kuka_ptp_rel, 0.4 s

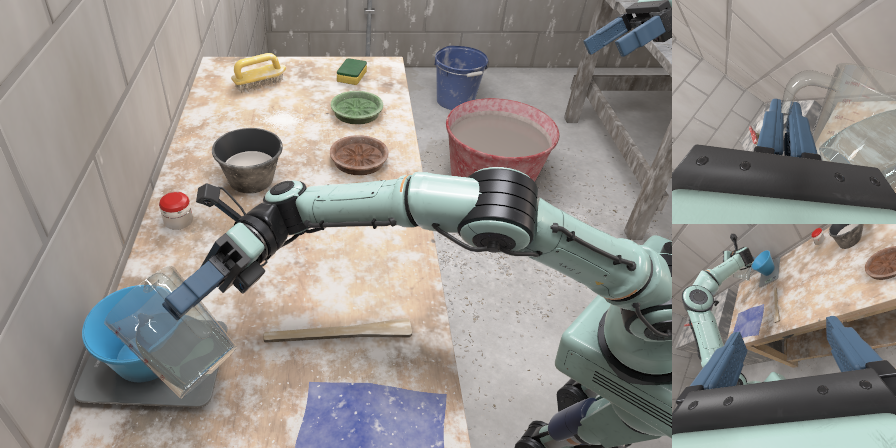R joints -1 -30 4 118 42 64 130, 252 -88 392, 38 81 -45, 72 -56 -41, 94. L joints 38 34 13 66 62 -77 52, 384 718 269, -16 99 -3, 51 6 -86, 9. Torso joints 334. Camera -110 928 847, 53 -53 -66, -70 -71 0

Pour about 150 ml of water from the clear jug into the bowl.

L: PTP_REL {A1 -1.05, A2 1.64, A3 -0.39, A4 -3.58, A5 0.31, A6 0.11, A7 -5.64}
L: GRIP(0.0)
